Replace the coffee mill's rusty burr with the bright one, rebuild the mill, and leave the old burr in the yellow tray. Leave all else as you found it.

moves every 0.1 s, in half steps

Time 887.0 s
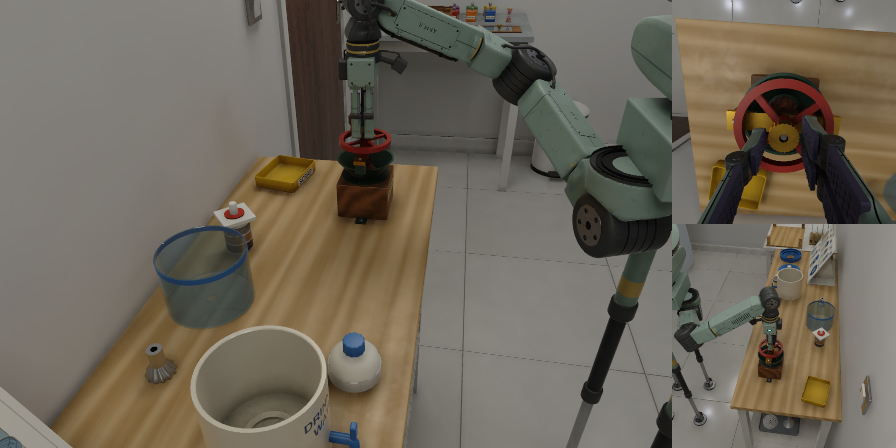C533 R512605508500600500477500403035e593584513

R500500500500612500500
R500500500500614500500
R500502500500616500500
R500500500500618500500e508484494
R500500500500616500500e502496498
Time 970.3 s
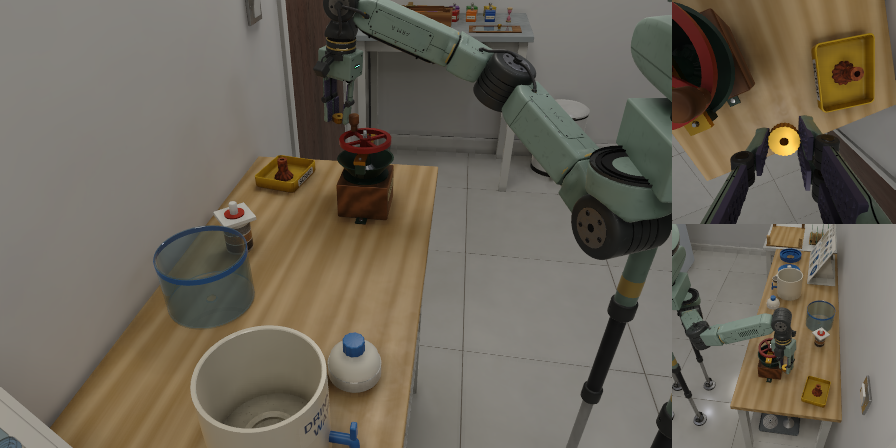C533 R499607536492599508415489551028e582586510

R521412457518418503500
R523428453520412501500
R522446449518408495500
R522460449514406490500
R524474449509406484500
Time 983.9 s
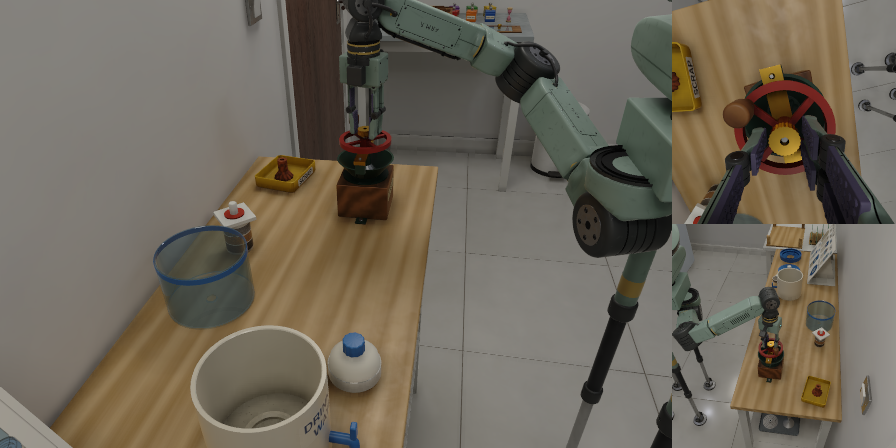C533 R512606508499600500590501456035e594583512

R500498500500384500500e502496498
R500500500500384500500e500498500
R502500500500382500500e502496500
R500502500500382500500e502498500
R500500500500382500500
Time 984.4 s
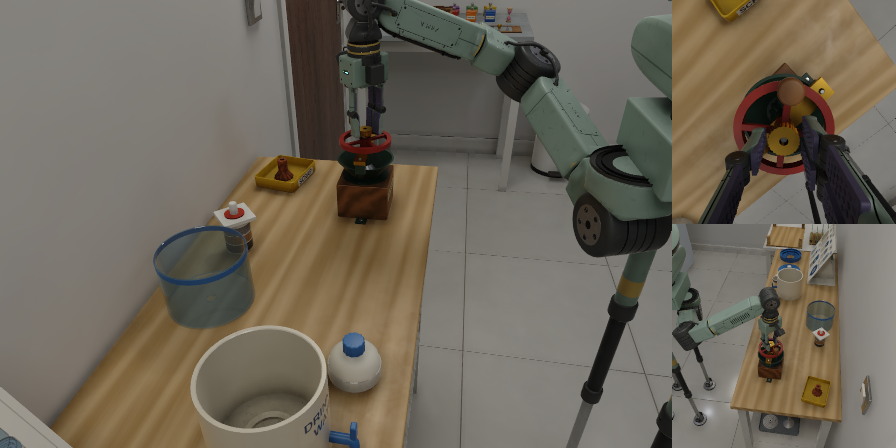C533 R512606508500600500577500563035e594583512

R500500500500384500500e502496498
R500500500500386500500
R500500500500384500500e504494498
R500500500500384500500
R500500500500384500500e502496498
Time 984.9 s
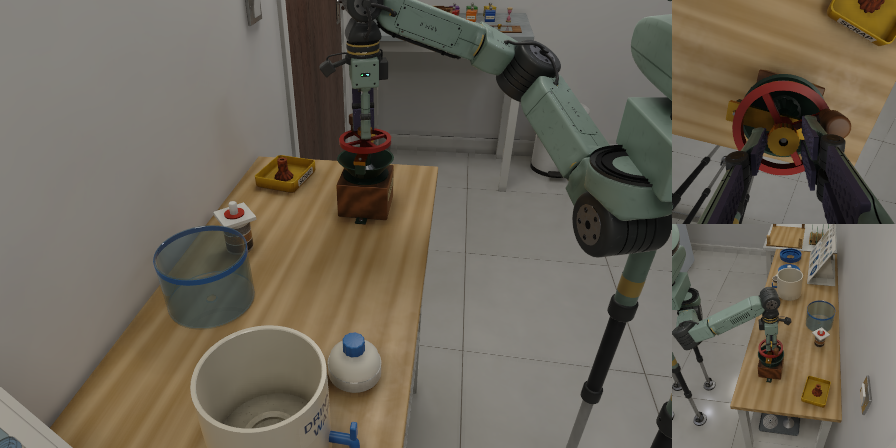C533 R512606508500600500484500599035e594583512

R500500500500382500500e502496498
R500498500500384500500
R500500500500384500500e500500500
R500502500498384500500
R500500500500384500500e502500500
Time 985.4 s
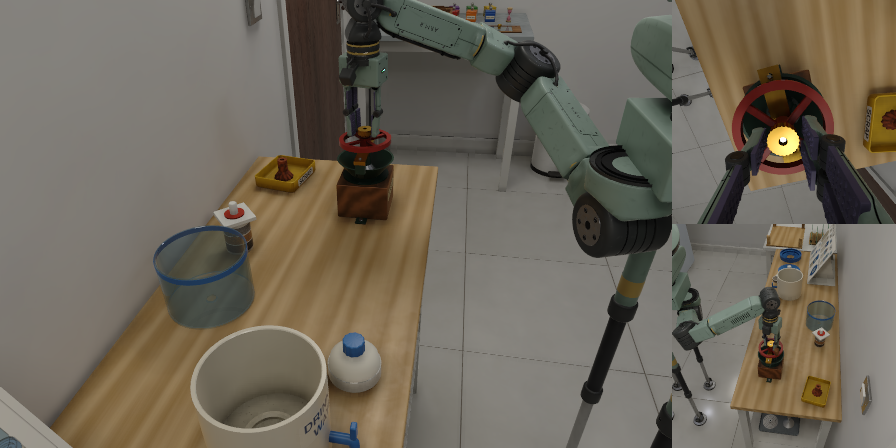C533 R512606508500600500407500536035e593583512

R500500500500384500500e502496498
R500500500500386500500
R500500500500384500500e502494498
R500500500500382500500
R500498500500382500500e500500500
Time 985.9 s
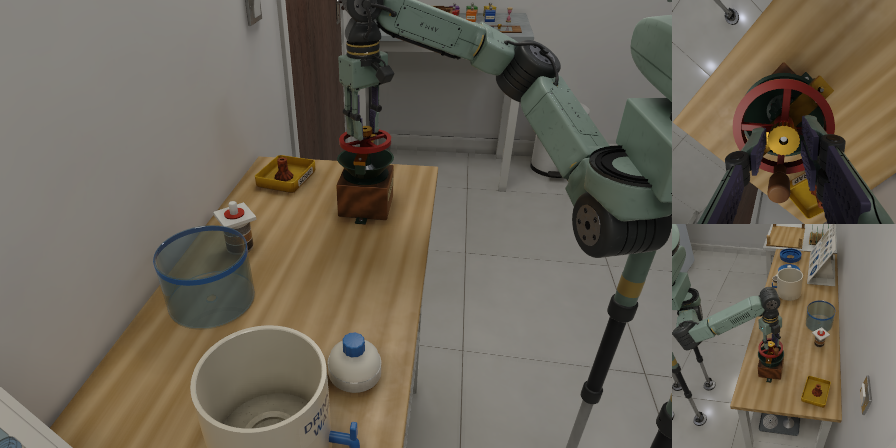C533 R512606508500600500421500438035e594583512

R500502500498406500500e504496498
R500500500500454500500
hold
R500500500
R500502502500500500483
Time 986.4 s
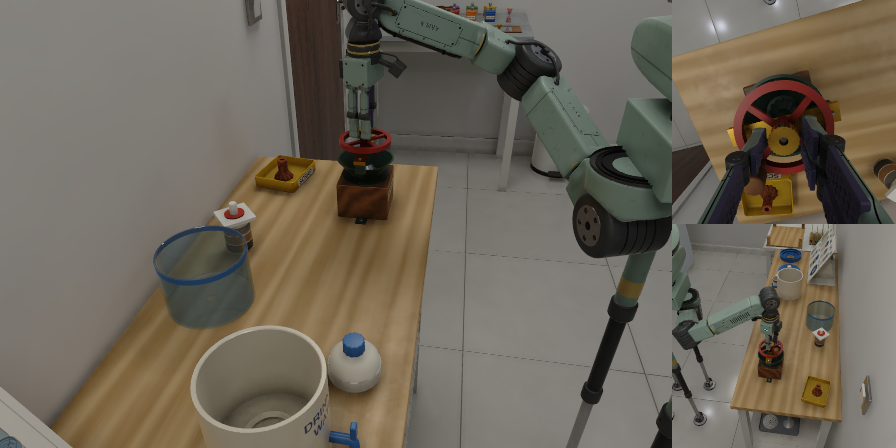C533 R512606508500600500454500411035e594582512

hold
R500500500
hold
hold
hold
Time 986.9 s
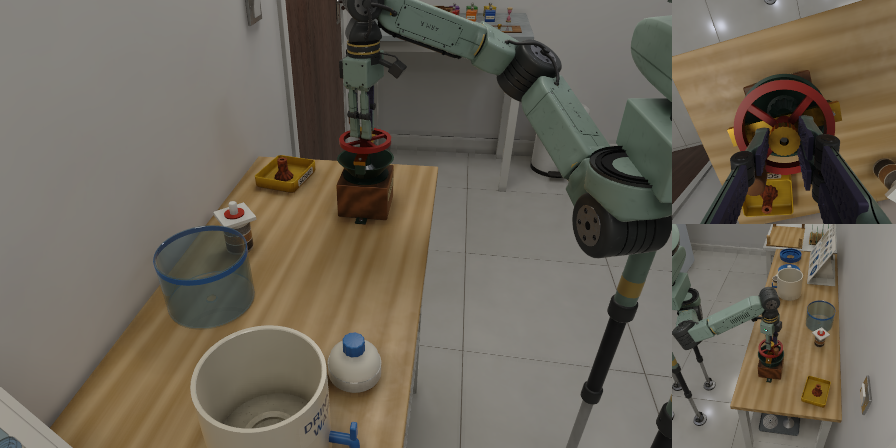C533 R512606508500600500454500411028e594582512

R500500500500526500500
R500500500500570500500
R500500500500604500500
R500500500500614500500e508482494
R500500500500616500500e502494498
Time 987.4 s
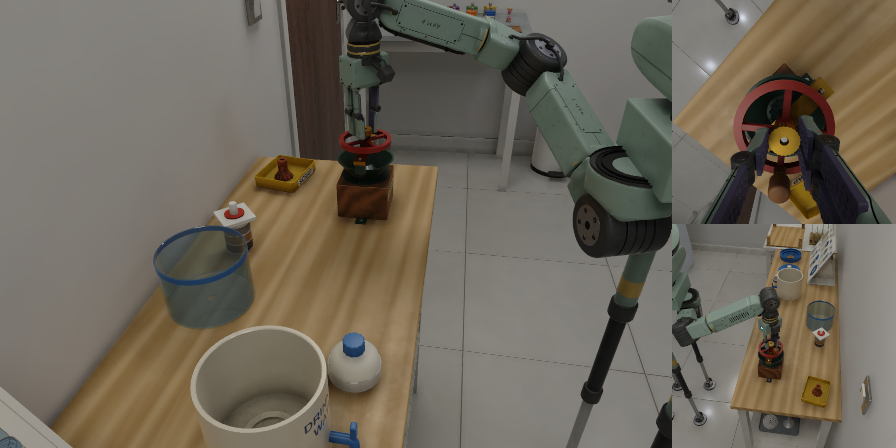C533 R512606508500600500411500455028e596579511

R500500500500616500500e500498500
R500500500500616500500e500498500
R500500500500618500500e500500500
R500500500500616500500e498502500
R500500500500616500500e498502500
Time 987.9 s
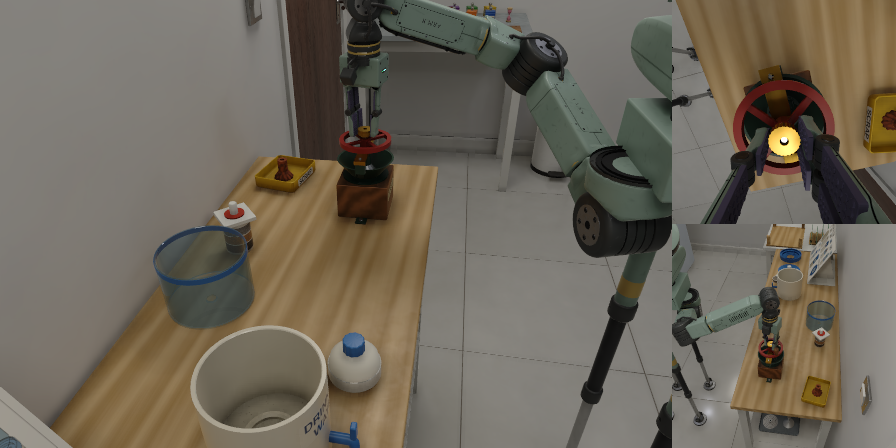C533 R512606508500600500416500554028e596579511

R500500500500618500500e498500500
R500500500500616500500e498500500
R500500500500616500500e498500500
R500500500500618500500e498502502
R500500502500618500500e500498500
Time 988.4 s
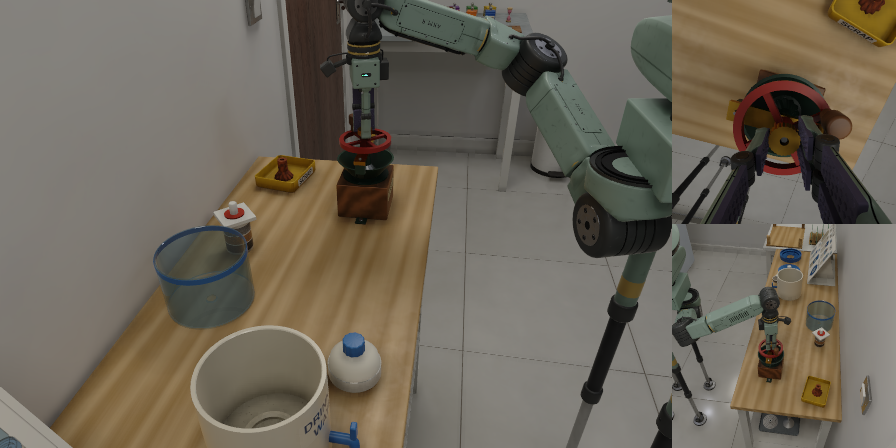C533 R512606508500600500505500600028e596579511

R500500502500616500500e500496498
R500500500500616500500e498500500
R500500500500616500500e500500500
R500500500500616500500e500498500
R500500500500616500500e500496498
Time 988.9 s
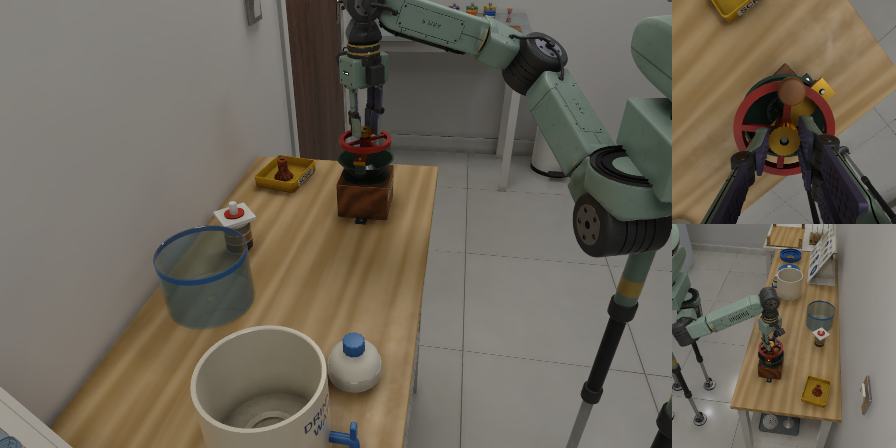C533 R512606508500600500583500555028e596579511

R500500500500618500500e500502500
R500500500500616500500e498504502
R500500500498618500500e500504502
R500500500500618500500e500500500
R500500500500618500500e500500500
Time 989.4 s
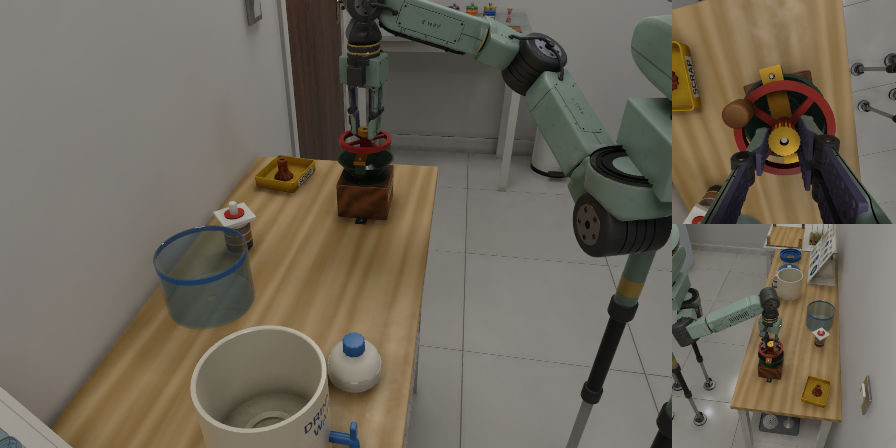C533 R512606508500600500585500447028e596579511

R500500500500618500500e500500500
R500500500500592500500e500502500
R500500500500550500500
hold
hold
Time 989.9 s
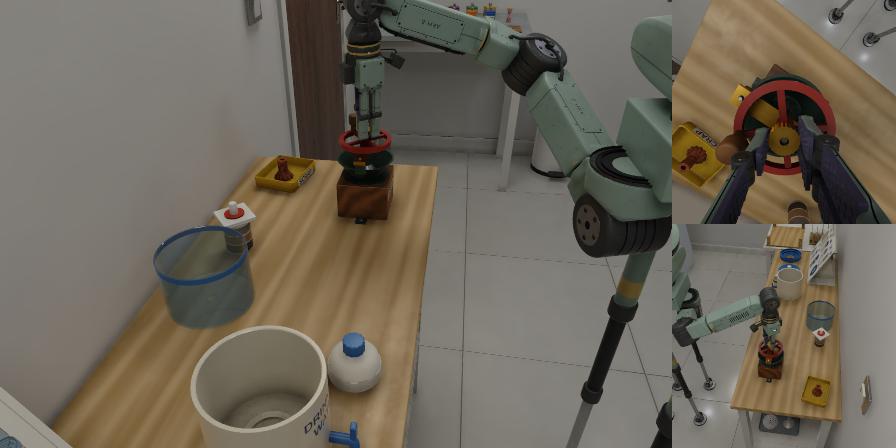C533 R512606508500600500537500407028e596579511

hold
R500500500500500500510
R500500500500500500507
hold
hold
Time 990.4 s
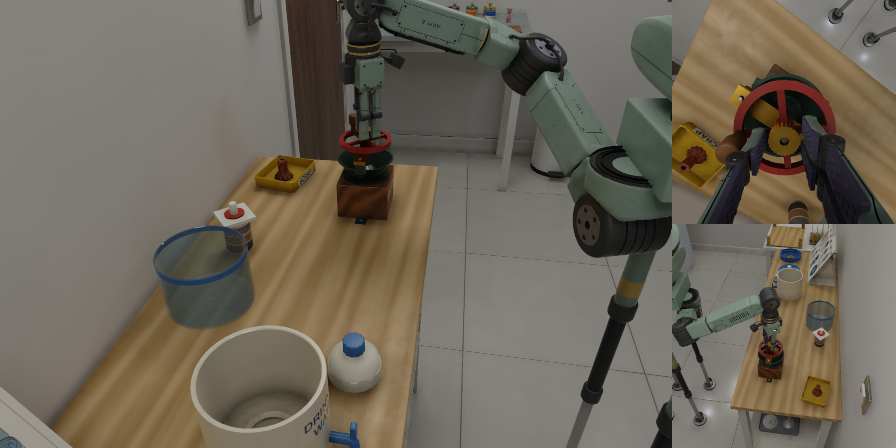C533 R512606508500600500537500407035e596579511

R500500500500474500500
R500500500500430500500
R500500500500396500500
R500502500500386500500
R500500500500382500500e496510504
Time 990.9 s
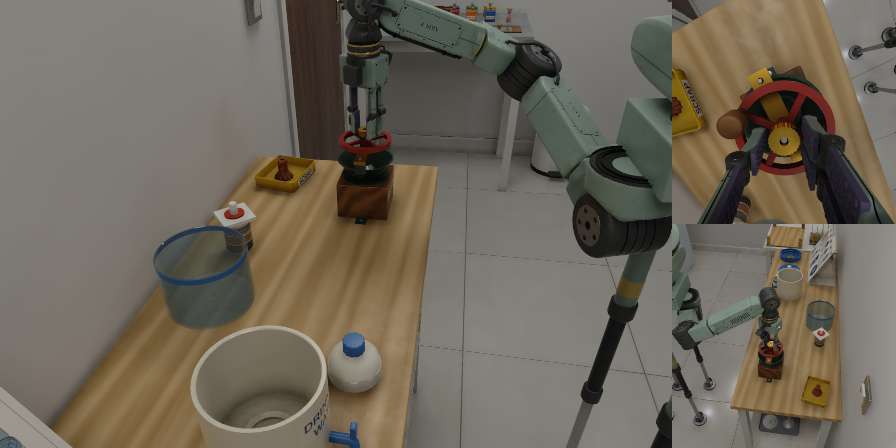C533 R512606508500600500584500446035e594583512

R500502500500382500500
R500500500500384500500e504492498
R500500500500386500500
R500498500500384500500e504492496
R500500500500384500500e500498498
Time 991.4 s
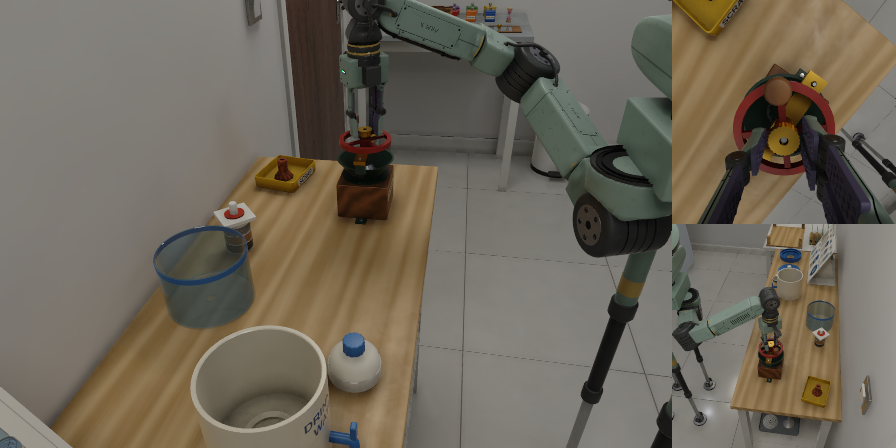C533 R512606508500600500589500546035e594583512

R500500500500384500500
R500500500500382500500e500502502
R500500500500384500500
R500500500500384500500e504494498
R500502500500384500500e502498498
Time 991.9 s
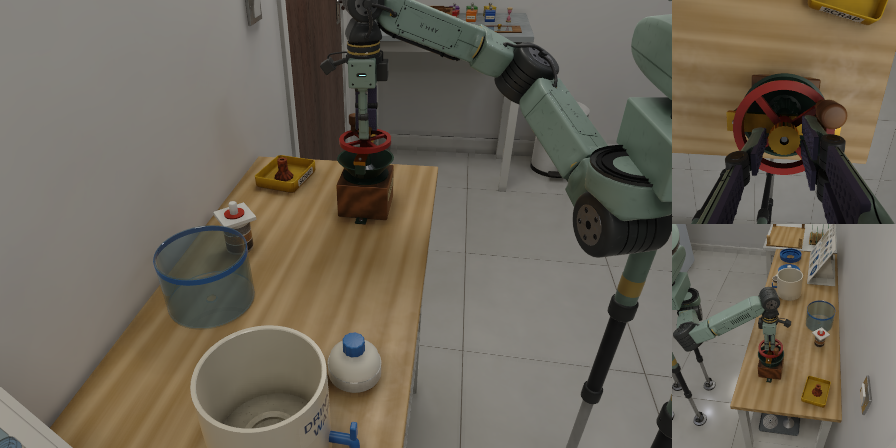C533 R512606508500600500505500600035e593584513

R500500502500384500500e502496498
R500498500500386500500e502498500
R500500500500384500500
R500500500500380500500e502498500
R500502500498382500500
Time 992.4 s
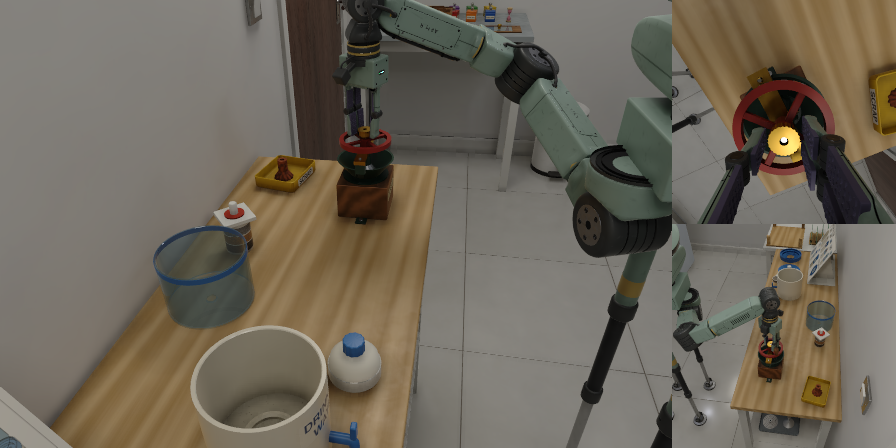C533 R512606508500600500416500554035e594584513

R500498500500386500500e504490496
R500500500500384500500
R500500500500386500500e502498498
R500502500500384500500e502500500
R500500500500408500500
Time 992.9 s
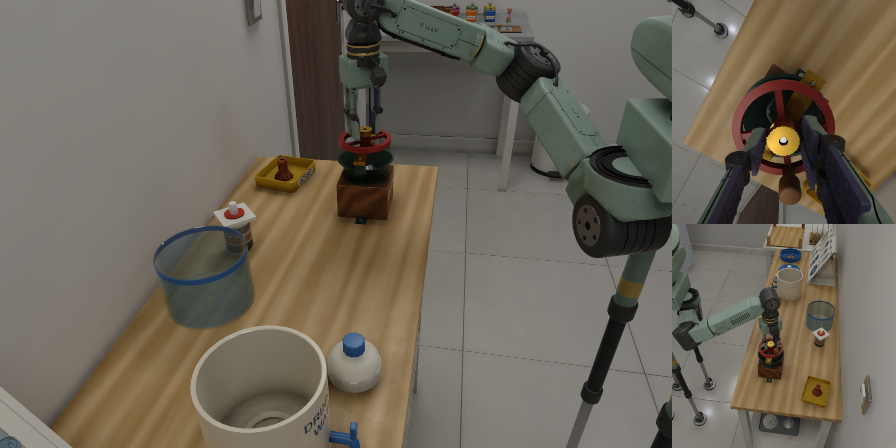C533 R512606508500600500410500456035e594583512

R500498500500452500500
R500500500500486500500
hold
R500500500500500500483
hold
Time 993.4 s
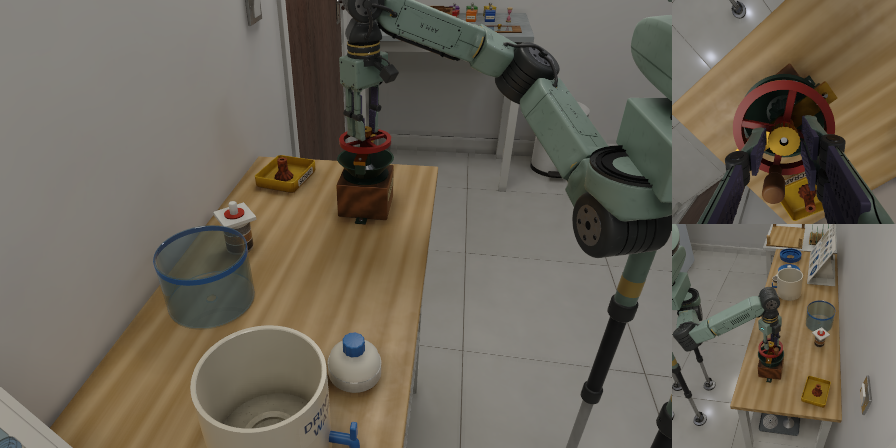C533 R512606508500600500422500437035e593584513

hold
hold
hold
hold
R500500500500526500500
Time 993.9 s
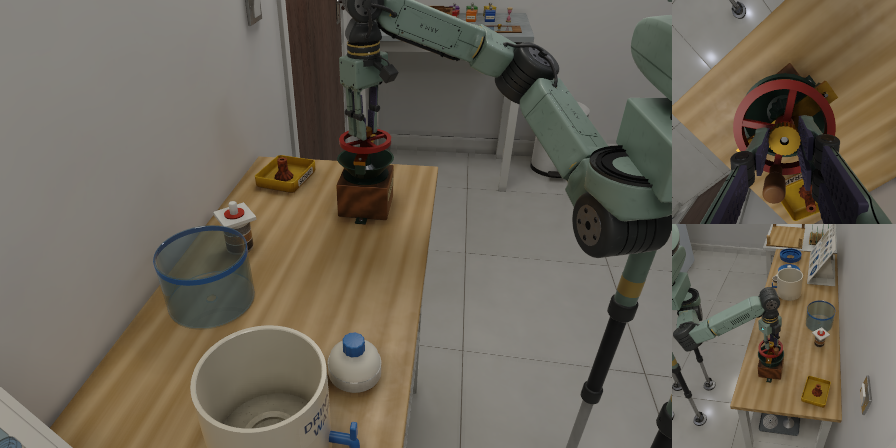C533 R512606508500600500422500437028e593584513

R500500500500570500500e512478492
R500500500500604500500
R500500500500614500500
R500500500500616500500e504490496
R498500500500616500500e498502502
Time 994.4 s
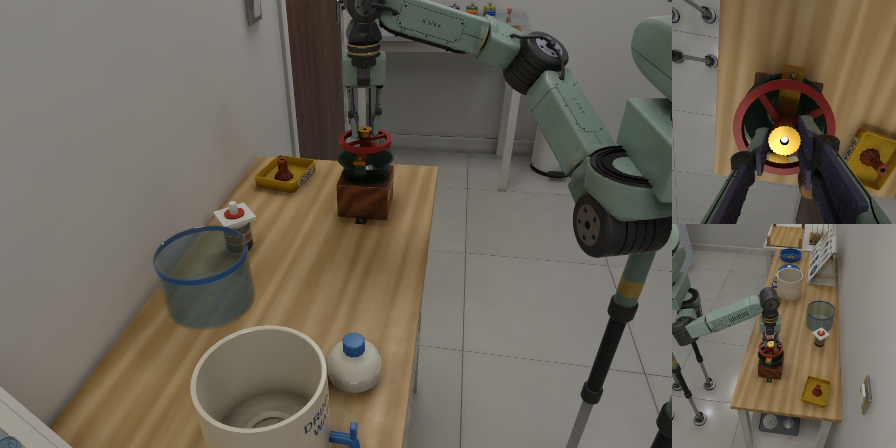C533 R512606508500600500401500516028e596579511

R498500500500616500500e496504502
R498500500500616500500e500498500
R498500500500616500500e500498498
R498500500500618500500e498500500
R498500500500618500500e498502500
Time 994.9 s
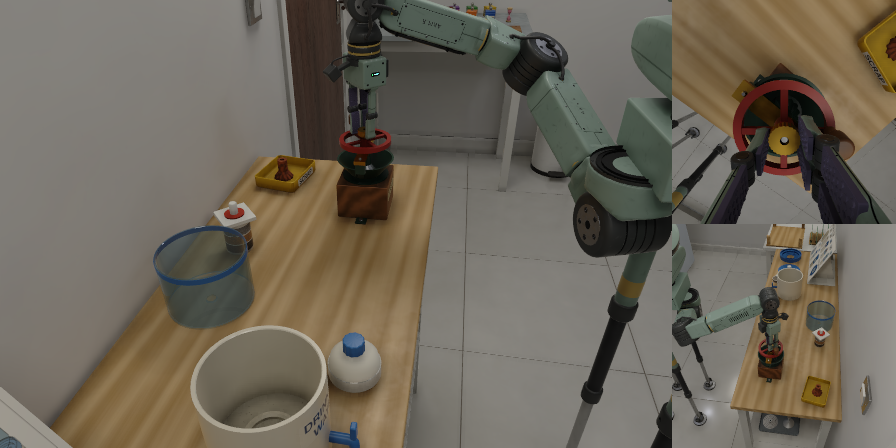C533 R512606508500600500463500593028e596579511

R498500500500618500500e500500500
R498500502500618500500e500498498
R498500502500618500500e498500500
R498500502500618500500e498500500
R500500502500618500500e500500500
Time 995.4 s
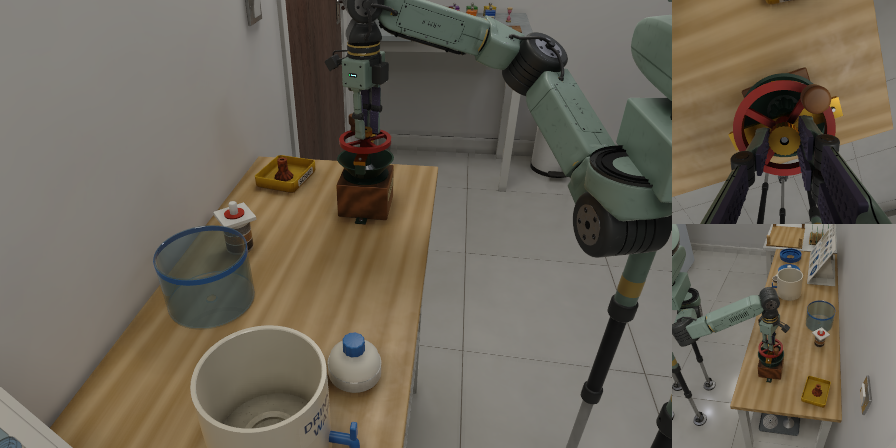C533 R512606508500600500562500578028e596579511

R500500502500618500500e500500500
R500500502500616500500e498502502
R500500502500618500500e498504502
R500500502500618500500e500500500
R500500502500618500500e500498498
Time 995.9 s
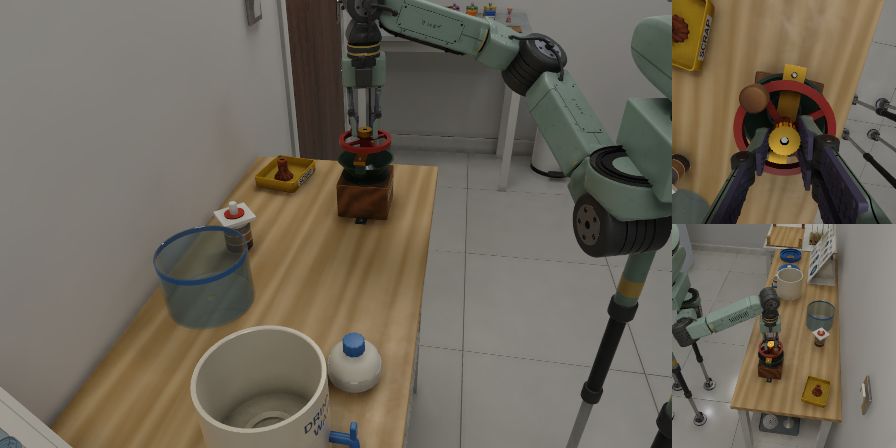C533 R512606508500600500599500486028e596579511

R500500502500616500500e500498500
R500500500500614498500e500498498
R502500500500618500500e500498500
R502500500500590500500
R502500500500548498500
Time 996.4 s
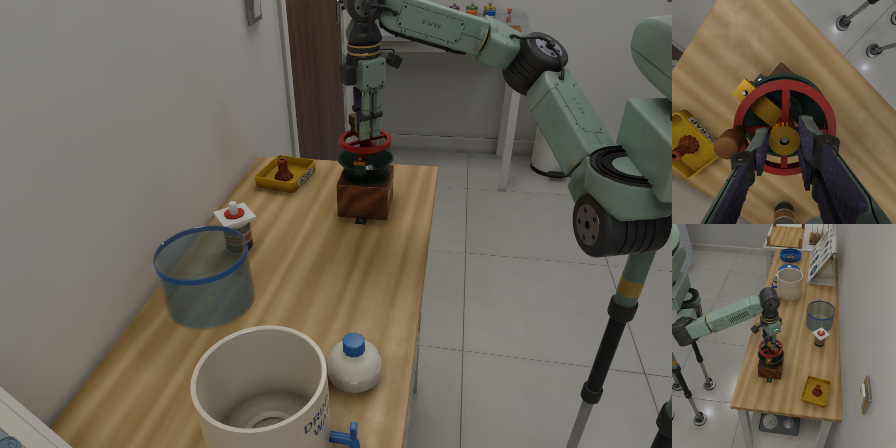C533 R512606508500600500543500410028e596578510

hold
hold
hold
R500500500500498500510
R500500500500498500507
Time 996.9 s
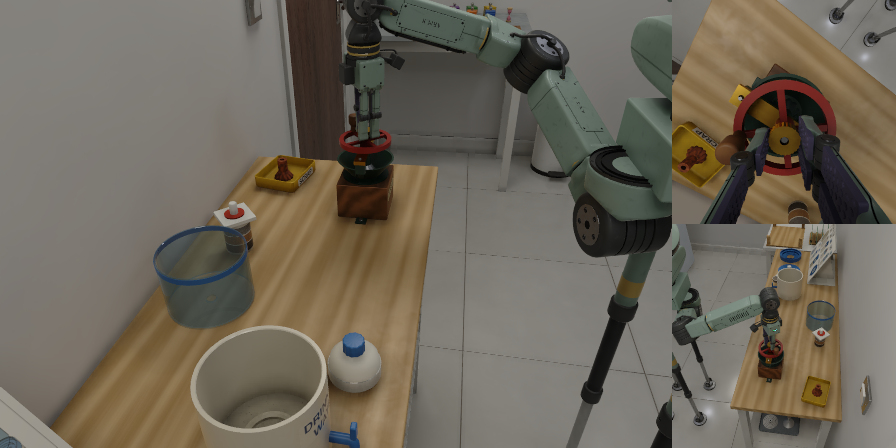C533 R512606508500600500537501407031e596578510

hold
hold
R500502500500476500500
R500500500500436500500
R500500500500404500500
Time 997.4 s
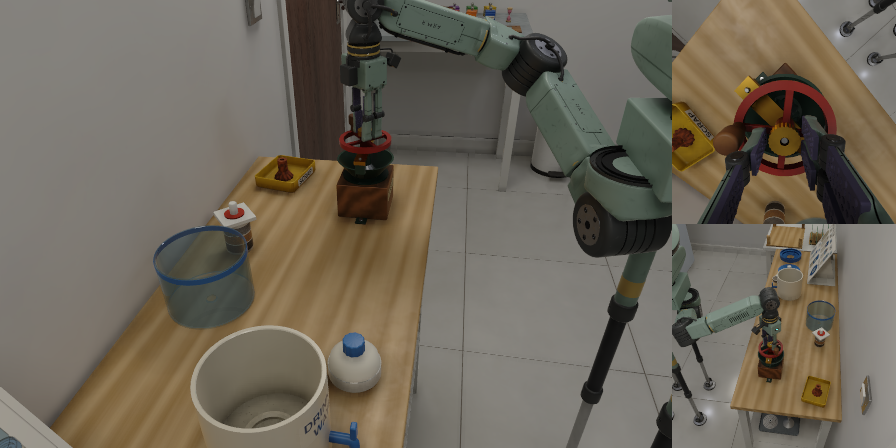C533 R512606508500600500563500422035e596579511

R500500500500392500500e484532512
R500500500500392500500e488522508
R500500500500390500500e496504502
R502500500500390500500
R502500500500392500500e500500500
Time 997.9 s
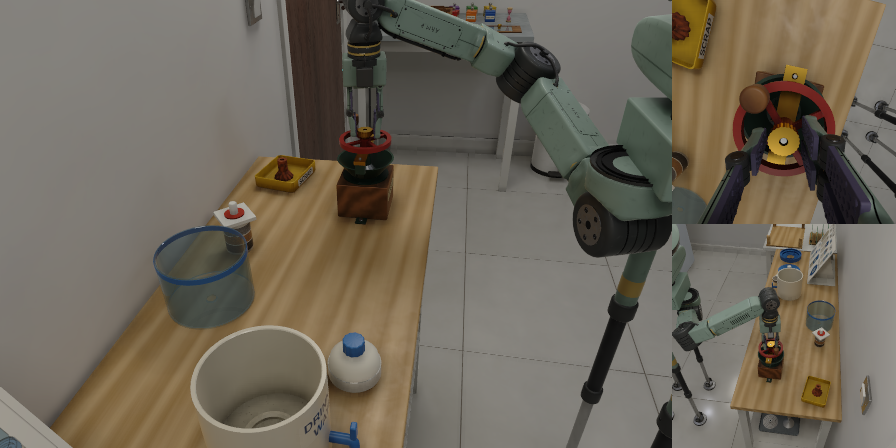C533 R512606508500600500600500508035e594584513

R500500500500390500500e500498498
R500500500500392500500e500494498
R500500498500392500500e502494498
R500500500500392500500
R500500500500390500500e500500500
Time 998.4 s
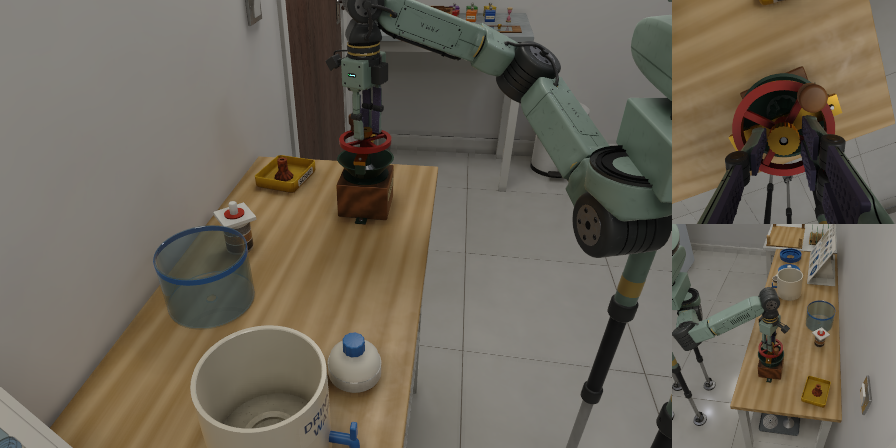C533 R512606508500600500549500587035e594583512

R498500500500388500500e500500500
R500500500500392500500
R500500500500392500500e502500500
R500500502500390500500
R500498500500390500500e506492496
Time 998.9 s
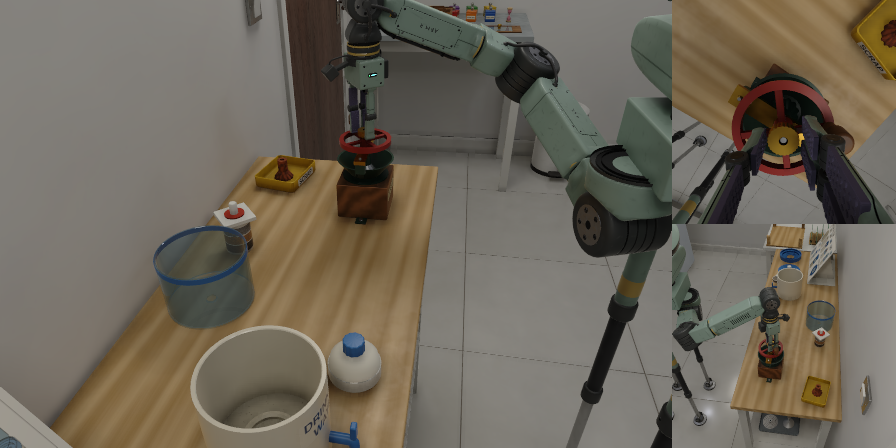C533 R512606508500600500454500589035e594584513

R500500500498390500500e504496498
R500500500500392500500
R500500500500392500500e502500500
R500502500500390500500
R500500500500392500500e500500500
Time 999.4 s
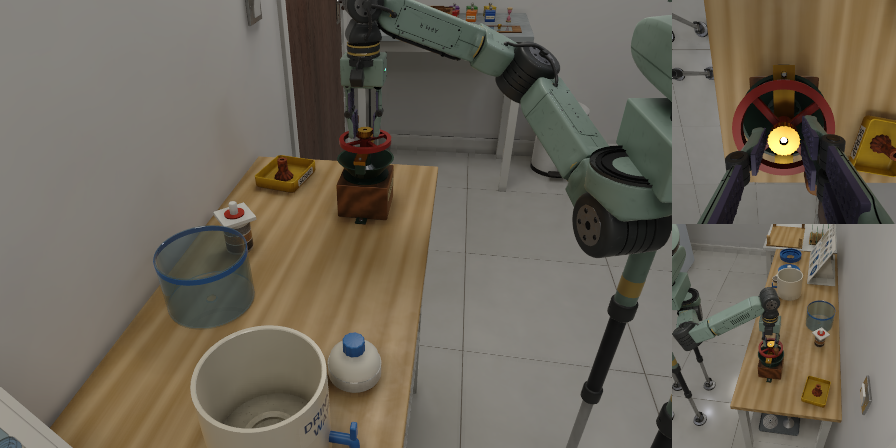C533 R512606508500600500401500512035e594583512

R500500500500390500500e502498500
R500500500500414500500
R500500500500456500500
hold
hold
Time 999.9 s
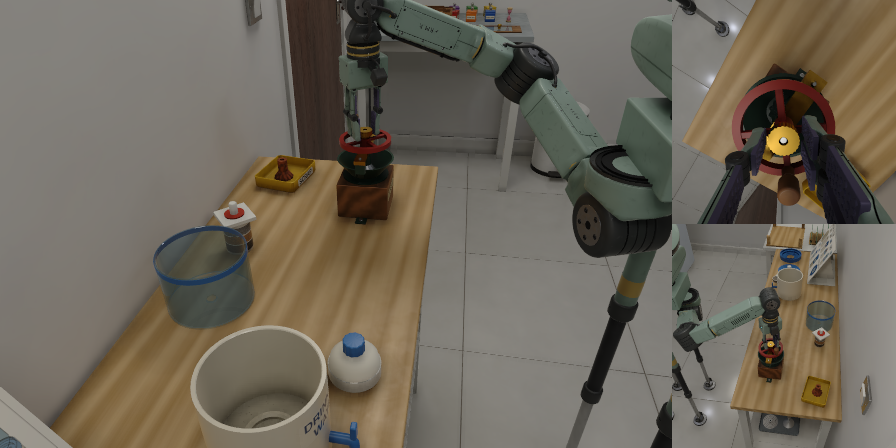C533 R512606508500600500407500464035e593584513

R500500500500500500483
R500500500
hold
hold
hold
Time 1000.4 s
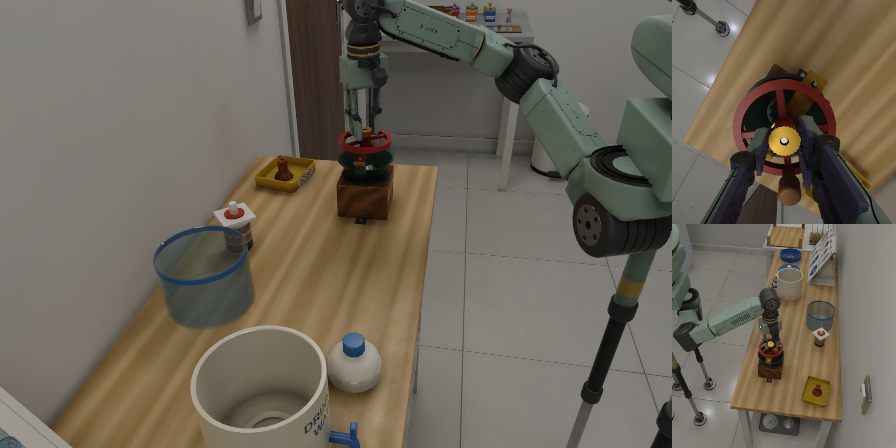C533 R512606508500600500407500464028e593584513

hold
R500500500500524500500
R500500500500564500500
R500500500500592500500
R500500500500606500500
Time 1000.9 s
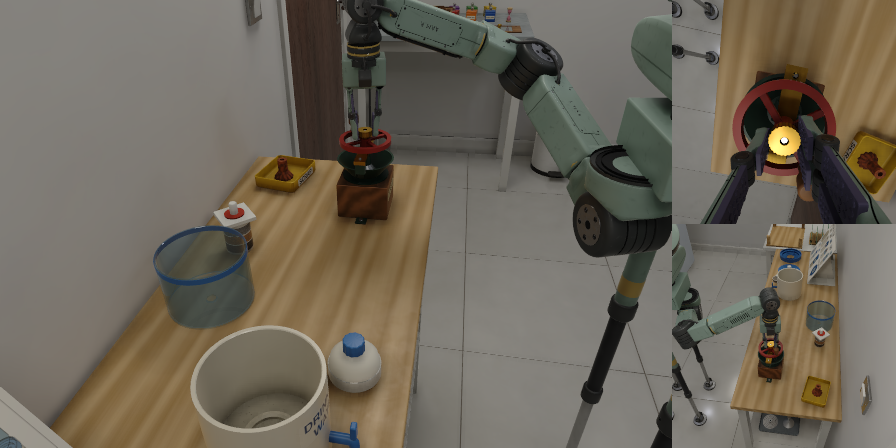C533 R512606508500600500401500510028e595582512

R498500500500604500500
R498500500500606500500e506490496
R498500500500608500500e500502500
R498500500500608500500e498504502
R498500500500604500500e500498498
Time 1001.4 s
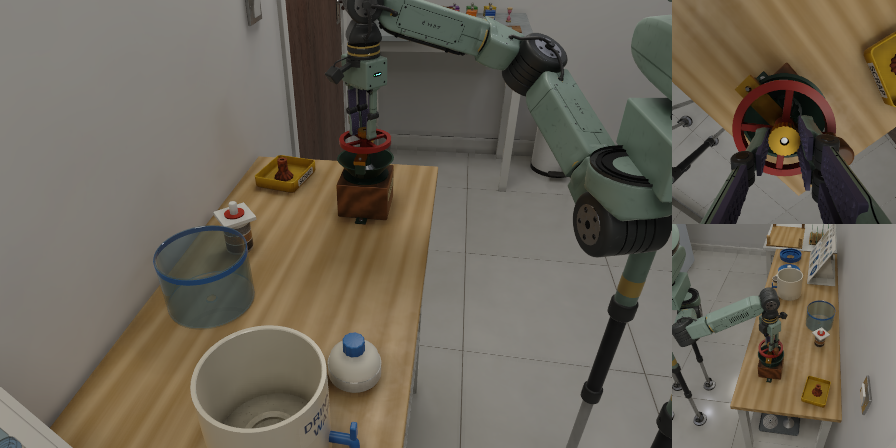C533 R512607508500600500451500587028e596579511

R498500500500606500500e500496498
R498500500500606500500e500500500
R498500500500608500500e498502502
R498500502500604500500e498504502
R498500502500608500500e498502500
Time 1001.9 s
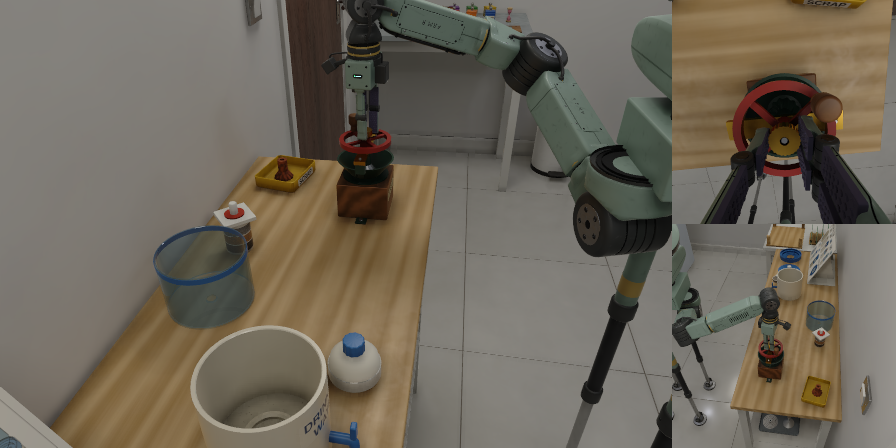C533 R512607508500600500541500591028e596579511

R500500502500608500500e500498498
R500500502500608500500e500500500
R500500502500604500500e498500500
R500500502500606500500e498500500
R500500502500606498500e498502500
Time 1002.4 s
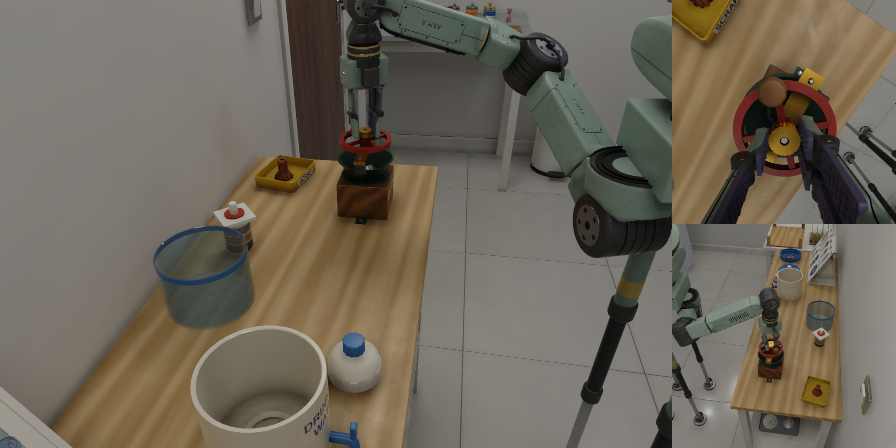C533 R512607508500600500598501519028e596579511

R500500502500606498500e498502502
R500500502500608500500e500498500
R500500500500608500500e500498500
R500498500500586500500e496504500
R500496500500544498500
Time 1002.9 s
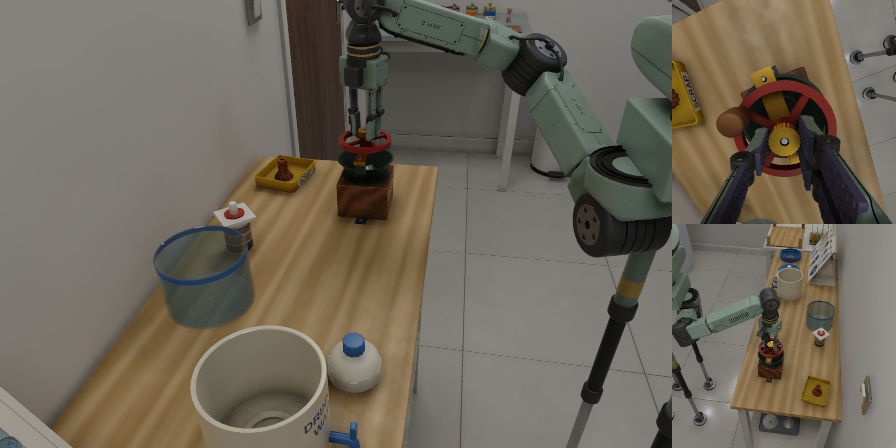C533 R512607508500600500580500440029e596579511

R500496500500514500500
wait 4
R500494500
R502494498
hold
hold
R502494498500500500510
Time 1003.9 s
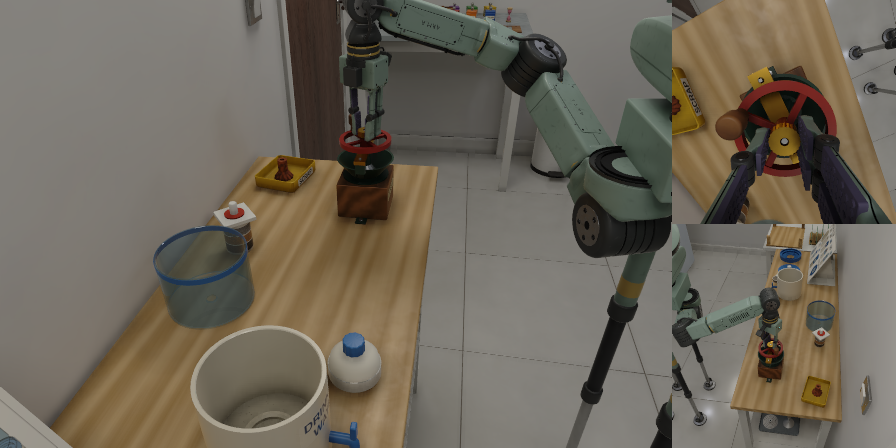C533 R512607508500600500579500438028e596580511

R502494498500500500507
R500496500
hold
R500498500
R500480500
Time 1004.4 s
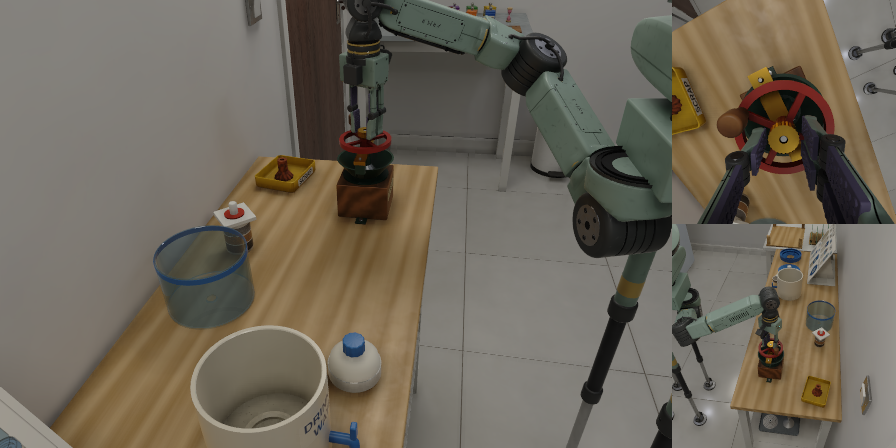C533 R512605508500600500579500438035e596579511

R500460498502500500540
R506442494506500506540e494492496
R512436492510500514540e506506506
R522434487519500525540e528512513
R529438481525502535540e549516516
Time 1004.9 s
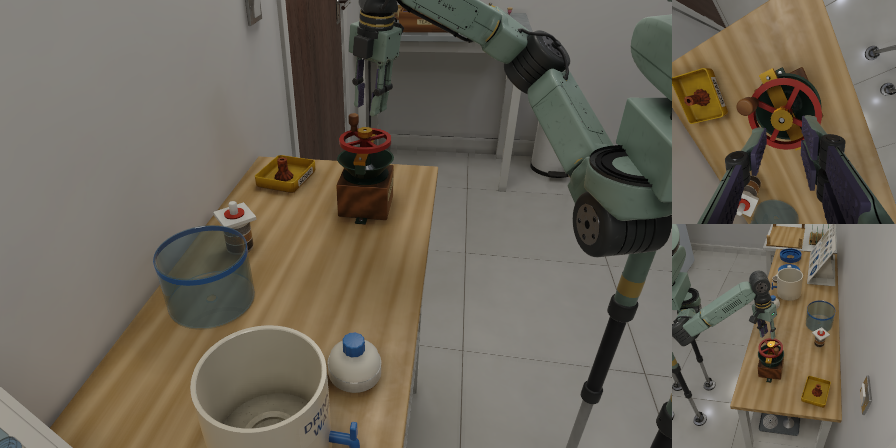C533 R515590505487599510578517439035e597578510

R531444475527500539540e555518518
R529458479525500537540e553518516
R522478485521500527538e548510510
R516496490515500518500e544502505
R506504494506500508500e526498501
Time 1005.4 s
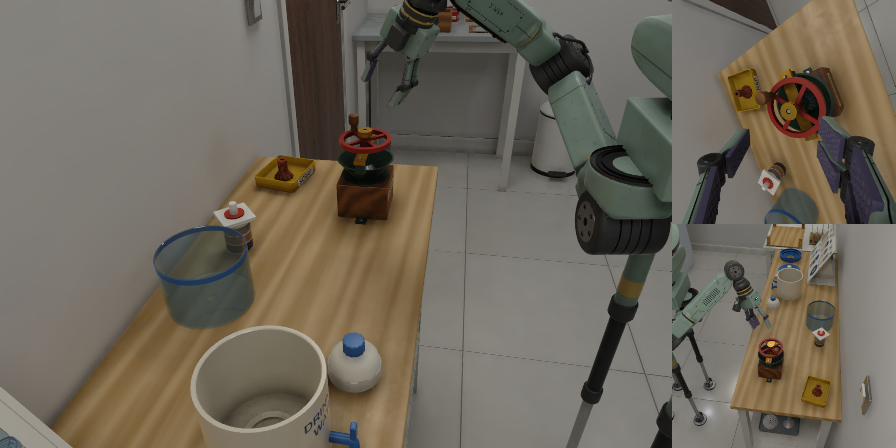C533 R521583501462588528569547445072e610581514

hold
hold
hold
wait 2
R500502500
R500504500
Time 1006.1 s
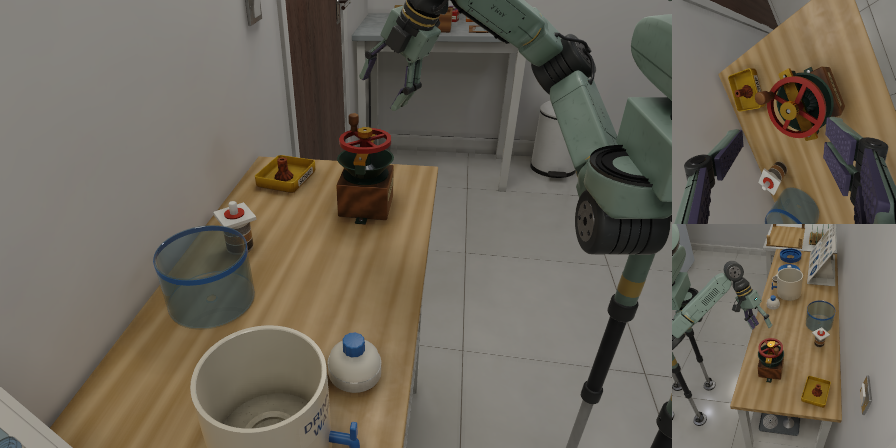C533 R521583501462588528569547445080e612581514

hold
hold
hold
hold
hold
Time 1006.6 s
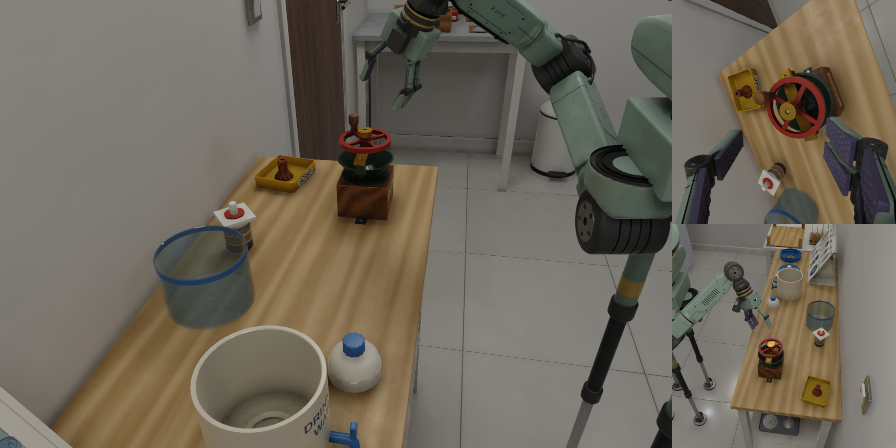C533 R521583501462588528569547445080e612581514

hold
hold
hold
hold
hold
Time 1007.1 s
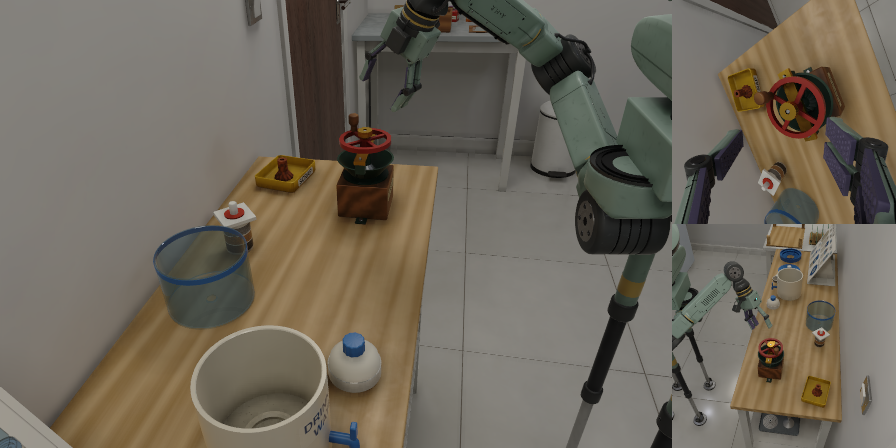C533 R521583501462588528569547445080e612581514

done
